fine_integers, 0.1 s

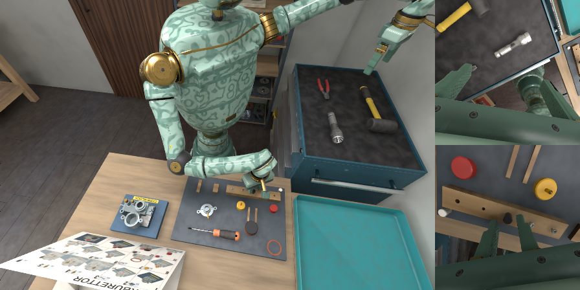R 434 -102 73, 0 1 -100, -28 -96 -1, 29. L 458 361 476, 0 0 -100, 0 -100 0, 110. Base. Camera 637 -446 867, -48 36 -80, 60 80 0
43418,-10180,7349,-30980,4372,-26,2908,45795,36119,47602,31402,20,34,11000,0,0,0

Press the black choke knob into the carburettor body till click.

43315,-10176,6105,-30972,4379,-49,2908,45789,36101,47611,31403,19,35,11000,2,3,1
